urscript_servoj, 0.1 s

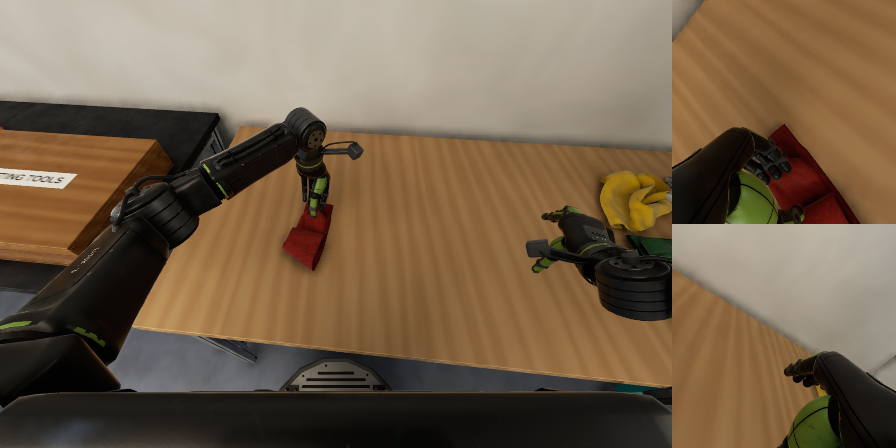R joints -6 112 -37 138 -3 -57 125, 373 -436 936, 31 -16 -94, 85 -40 35, 96, tips 15 -12 123, 21 105 124, 4 106 125, -12 107 122, -28 105 102. L joints 67 14 -69 70 61 -92 37, 512 48 874, -52 13 -85, -82 20 53, 36, tips 15 -21 124, 21 -72 125, 4 -73 125, -12 -73 122, -28 -75 109. Torso joints 431. Base. Head 0 54. Camera 95 -2 1390, 58 0 -81, 0 -100 0
servoj([-0.0980, 1.9495, -0.6494, 2.4036, -0.0521, -1.0019, 2.1793]) # right
rq_move(0) # right
set_thumb([0.015, -0.012, 0.123]) # right
set_index([0.021, 0.105, 0.124]) # right
set_middle([0.004, 0.106, 0.125]) # right
set_ring([-0.012, 0.107, 0.122]) # right
set_little([-0.028, 0.105, 0.102]) # right
servoj([1.1741, 0.2370, -1.2068, 1.2253, 1.0628, -1.6086, 0.6491]) # left
rq_move(159) # left
set_thumb([0.015, -0.021, 0.124]) # left
set_index([0.021, -0.072, 0.125]) # left
set_middle([0.004, -0.073, 0.125]) # left
set_ring([-0.012, -0.073, 0.122]) # left
set_little([-0.028, -0.075, 0.109]) # left
set_torso([0.431])
set_base([0.000, 0.000, 0.0000])
set_head([-0.0013, 0.9483])

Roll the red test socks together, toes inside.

servoj([-0.0981, 1.9492, -0.6489, 2.4027, -0.0514, -1.0016, 2.1788]) # right
rq_move(1) # right
set_little([-0.028, 0.104, 0.102]) # right
servoj([1.1416, 0.3233, -1.2069, 1.4329, 0.9766, -1.5515, 0.7437]) # left
rq_move(150) # left
set_thumb([0.015, -0.019, 0.124]) # left
set_index([0.021, -0.074, 0.125]) # left
set_middle([0.004, -0.074, 0.125]) # left
set_ring([-0.012, -0.074, 0.122]) # left
set_little([-0.028, -0.076, 0.109]) # left
